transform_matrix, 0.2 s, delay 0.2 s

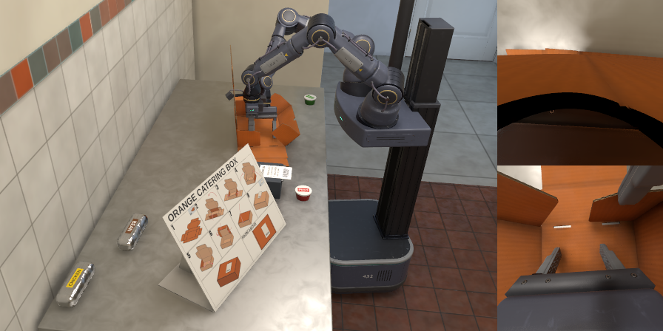R 494 48 18, -1 54 -84, 100 2 0, 75. L 553 106 92, 0 0 -100, -1 -100 0, 0. Base. Camera 690 1823 1046, -6 -83 -55, -100 6 2
right matrix: -0.018 1.000 -0.009 0.494 0.840 0.020 0.542 0.048 0.542 0.002 -0.840 0.018; gripper: 0.075
left matrix: 1.000 -0.014 0.000 0.553 -0.014 -1.000 0.001 0.106 0.000 -0.001 -1.000 0.092; gripper: 0.000
base: 0.000 0.000 0.000

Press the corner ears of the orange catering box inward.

right matrix: -0.009 1.000 -0.008 0.494 0.891 0.011 0.454 0.023 0.454 -0.003 -0.891 0.046; gripper: 0.076
left matrix: 1.000 -0.017 0.005 0.558 -0.017 -1.000 -0.002 0.106 0.006 0.002 -1.000 0.081
